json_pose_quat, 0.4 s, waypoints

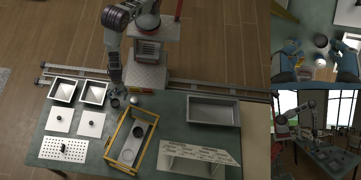R 571 -139 112, 23 2 -97, 12 -99 1, 76, tips 19 -46 146, 18 46 147, -18 46 146, -18 -46 147. Base. Camera 1267 82 1607, -45 -7 -89, -14 99 0
{"arm": {"position": [0.571, -0.139, 0.112], "rotation": [0.004, -0.991, -0.062, -0.117], "gripper": 0.076, "thumb": [0.019, -0.046, 0.146], "index": [0.018, 0.046, 0.147], "middle": [-0.018, 0.046, 0.146], "ring": [-0.018, -0.046, 0.147]}, "base": [0.000, 0.000, 0.000]}

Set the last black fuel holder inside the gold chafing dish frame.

{"arm": {"position": [0.570, -0.160, 0.115], "rotation": [0.000, -0.993, -0.029, -0.117]}}
